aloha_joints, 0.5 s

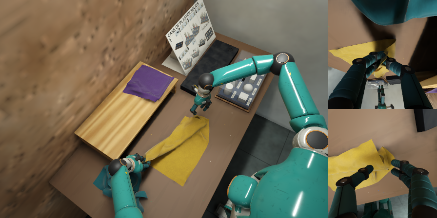R joints 92 75 -93 98 -80 68 -29, 477 -309 109, 1 5 -100, -37 -93 -5, 40, tips 0 -29 145, 12 27 146, -12 28 146. L joints 97 39 -106 61 -35 54 2, 566 62 81, -7 -51 -86, 96 -26 7, 0, tips 0 6 146, 12 -1 146, -12 -4 148. Torso joints 479. Base. Camera 280 269 1121, 30 -41 -86, -84 -55 -4
[1.696, 0.688, -1.845, 1.064, -0.609, 0.946, 0.034, 0.00, 0.000, 0.006, 0.146, 0.012, -0.001, 0.146, -0.012, -0.004, 0.148, 1.607, 1.308, -1.629, 1.708, -1.391, 1.184, -0.501, 0.31, 0.000, -0.029, 0.145, 0.012, 0.027, 0.146, -0.012, 0.028, 0.146, 0.479, 0.000, 0.000, 0.000]

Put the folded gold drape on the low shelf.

[1.697, 0.688, -1.845, 1.064, -0.609, 0.946, 0.034, 0.00, 0.000, -0.021, 0.130, 0.012, 0.017, 0.136, -0.012, 0.019, 0.135, 1.612, 1.242, -1.636, 1.641, -1.394, 1.191, -0.130, 0.32, 0.000, -0.030, 0.146, 0.012, 0.027, 0.146, -0.012, 0.028, 0.146, 0.479, 0.000, 0.000, 0.000]
